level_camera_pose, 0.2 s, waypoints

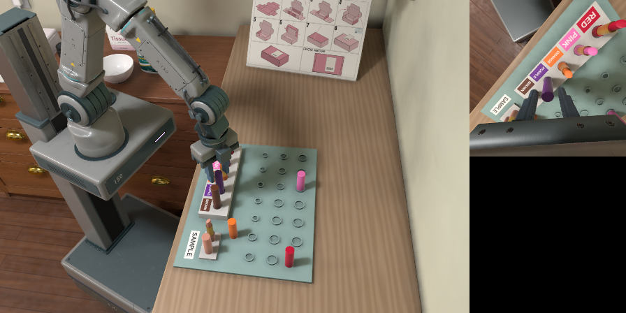R -94 807 714, -1 100 -1, 78 1 63, 37. Camera 912, -5 72 69, 100 6 0
R476702428499600499578501563037

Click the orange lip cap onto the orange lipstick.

R477695427499600499578501563037
